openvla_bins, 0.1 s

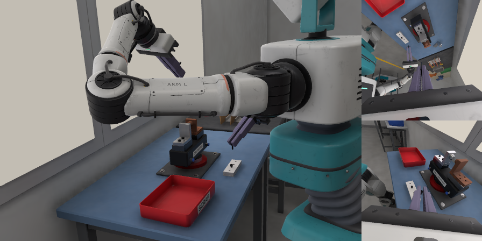R 186 75 1193, -61 73 -29, -61 -21 77, 8. L -5 -148 1040, 49 45 75, -75 -22 62, 4. Base. Camera 1355, -6 -96 -27

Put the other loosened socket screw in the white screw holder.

130 136 128 128 128 128 1 128 128 128 128 128 128 1 128 128 128
